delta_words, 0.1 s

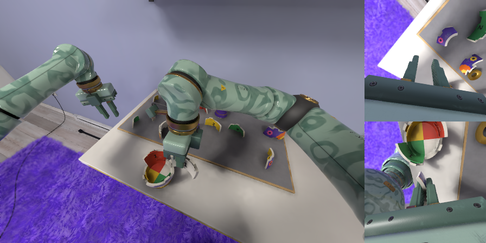R -3 322 176, -3 99 -14, 30 15 94, 8. L -289 341 393, 12 99 1, 98 -12 16, 30. Base. Camera 461, 0 70 72, 100 0 0

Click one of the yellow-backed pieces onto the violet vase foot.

R left 26 up 1 near 14 ccw 1 close 8 L left 26 down 2 away 32 tipaway 1 ccw 13 tipright 1 B500500500
